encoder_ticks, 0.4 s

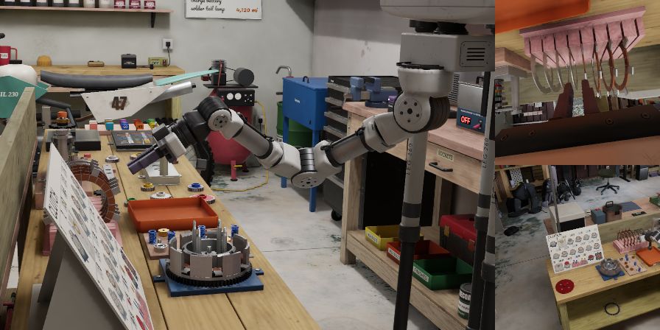R joints 68 56 -63 106 30 -72 25, 874 -228 152, 82 -19 -55, 18 98 -8, 16. Torso joints 673. Base. Camera 1329 1306 511, -43 -88 -22, -90 43 2
2817,2682,1334,3255,2385,1228,2333,16,673,0,0,2048

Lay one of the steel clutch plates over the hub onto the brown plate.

2780,2694,1357,3149,2412,1284,2333,16,673,0,0,2048
